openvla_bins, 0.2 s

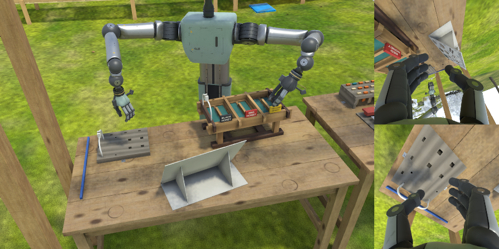R -359 -50 1828, 7 80 59, 83 28 -49, 50, tips 0 -35 145, 23 33 147, 0 33 147, -23 33 147. L 436 -111 1591, -51 77 37, -19 33 -93, 34, tips 0 27 145, 23 -25 147, 0 -25 147, -23 -25 147. Base. Camera 1251, -6 -81 -59

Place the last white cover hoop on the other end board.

88 142 131 131 170 159 102 128 128 128 128 128 128 128 128 128 128 128 128 128 128 128 128 128 128 69 128 128 128 128 128 128 128 128 128 128 128 128 128 128 128
